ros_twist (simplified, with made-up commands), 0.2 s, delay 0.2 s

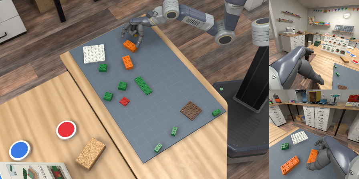R 380 -534 58, 61 -2 -79, -4 -100 0, 50, tips 15 2 125, 15 91 125, 6 44 74, -10 40 66, -22 40 59. L 427 105 286, 51 -57 -64, -85 -42 -30, 96, tips 15 12 123, 21 -106 124, 4 -106 125, -13 -107 122, -28 -104 102. Base. Camera 1055 90 1125, -39 -35 -85, -63 78 -4

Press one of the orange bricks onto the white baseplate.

right_twist: {linear: {x: 0.000, y: 0.003, z: -0.053}, angular: {x: 0.00, y: 0.00, z: 0.00}}
right_gripper: {position: 0.050}
right_thumb: {thumb_x: 0.000, thumb_y: 0.000, thumb_z: 0.000}
right_index: {index_x: 0.000, index_y: 0.000, index_z: 0.000}
right_middle: {middle_x: 0.000, middle_y: 0.000, middle_z: 0.000}
right_ring: {ring_x: 0.000, ring_y: 0.000, ring_z: 0.000}
right_little: {little_x: 0.000, little_y: 0.000, little_z: 0.000}
left_twist: {linear: {x: 0.000, y: 0.000, z: 0.000}, angular: {x: 0.00, y: 0.00, z: 0.00}}
left_gripper: {position: 0.096}
left_thumb: {thumb_x: 0.000, thumb_y: 0.000, thumb_z: 0.000}
left_index: {index_x: 0.000, index_y: 0.000, index_z: 0.000}
left_middle: {middle_x: 0.000, middle_y: 0.000, middle_z: 0.000}
left_ring: {ring_x: 0.000, ring_y: 0.000, ring_z: 0.000}
left_little: {little_x: 0.000, little_y: 0.000, little_z: 0.000}
cmd_vel: {linear: {x: 0.000, y: 0.000}, angular: {z: 0.00}}
